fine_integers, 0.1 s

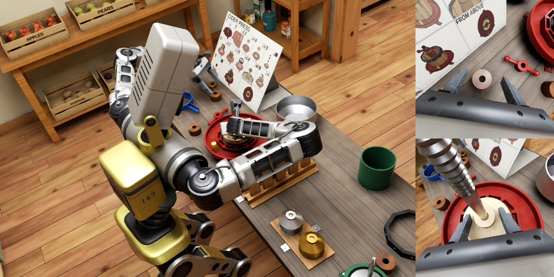R 397 98 96, 41 60 -69, 82 -57 0, 60. L 520 397 74, 25 -52 -82, -90 -43 0, 76. Base. Camera -253 -817 1139, 36 63 -69, 78 -61 -16
39746,9792,9611,-22958,-12027,-9849,6022,52036,39693,7360,23051,-14545,7232,7600,0,0,0

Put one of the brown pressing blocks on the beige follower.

39401,9273,10115,-22979,-12027,-9792,6023,52036,39694,6811,23050,-14546,7231,7600,-5,3,1
